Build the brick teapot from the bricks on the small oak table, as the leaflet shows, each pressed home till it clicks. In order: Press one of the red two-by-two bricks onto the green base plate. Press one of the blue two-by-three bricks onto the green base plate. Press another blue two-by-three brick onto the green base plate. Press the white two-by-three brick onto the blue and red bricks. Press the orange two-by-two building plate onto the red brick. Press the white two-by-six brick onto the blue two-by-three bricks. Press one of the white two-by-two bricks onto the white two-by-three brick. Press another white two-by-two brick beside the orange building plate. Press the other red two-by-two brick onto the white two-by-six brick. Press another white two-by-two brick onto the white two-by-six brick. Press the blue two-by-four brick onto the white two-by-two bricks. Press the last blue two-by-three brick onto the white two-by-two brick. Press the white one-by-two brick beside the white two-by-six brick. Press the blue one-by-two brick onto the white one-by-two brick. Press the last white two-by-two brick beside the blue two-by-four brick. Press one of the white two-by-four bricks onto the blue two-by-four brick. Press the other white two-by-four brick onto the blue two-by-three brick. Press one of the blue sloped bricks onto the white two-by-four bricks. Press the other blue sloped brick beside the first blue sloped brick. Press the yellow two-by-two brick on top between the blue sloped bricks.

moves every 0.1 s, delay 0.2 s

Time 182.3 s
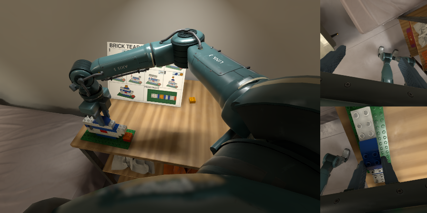C546 R445609335499600500523500597031e518541343 L362564256500600501578499562110e376521183 E461546

R501502500500500500512
R501501500
hold
hold
R500498500
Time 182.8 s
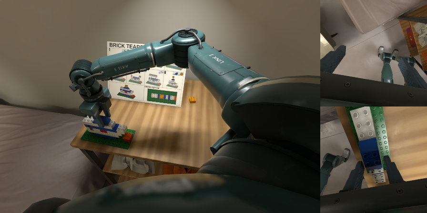C546 R445609335499600500523500597043e519541343 L362564256500600501578499562110e376521182 E461546

R502488500
R507478500500499502500
R523478501501497505500
R541484503502497507505
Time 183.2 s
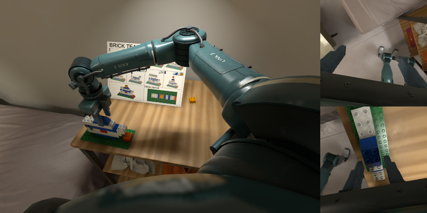C546 R447604335498600500522500597043e521539344 L362564256500600501578499562110e376521182 E461546

R549490506501497507500
R551494509501497506500
R550497512501497505500e562497494
R550498513500497505500
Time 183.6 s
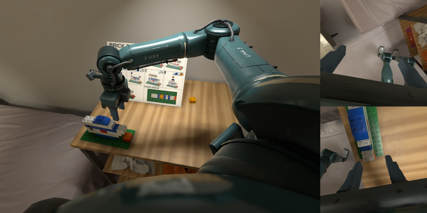C546 R469599338486599503517500599048e547537346 L362564256500600501578499562110e376520182 E461546

R549498516500497505500
R549499519501498505500
R548501521501498505500
R547502522500497504500e549501471
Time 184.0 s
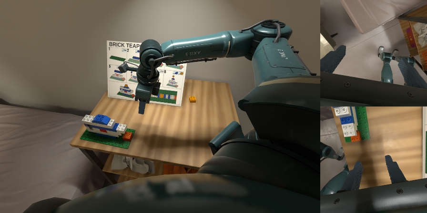C546 R489597344479598503513500599048e574536338 L362563256500600501578499562110e376520182 E461546

R546503525500497504500
R545504527501498505500
R543505529501498505500
R542506531500497505500
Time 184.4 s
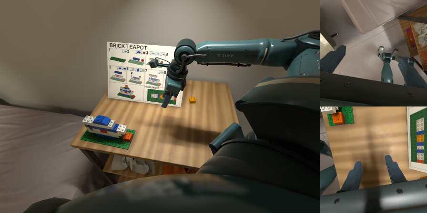C546 R509599354472596503509500600048e594539324 L362564256500600501578499562110e376521182 E461546

R540508533500497505500
R539511534501497505500
R536514535501497505500
R534517535500497506500
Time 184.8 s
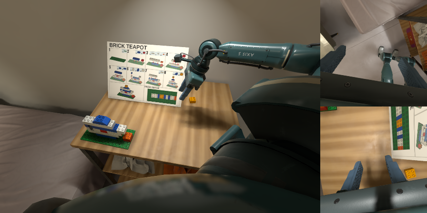C546 R528603368464593502505500600048e601539316 L362564256500600501578499562110e376521182 E461546

R530521536500497506500
R526526534501497506500
R519531527501497505500
R513533520501497505500
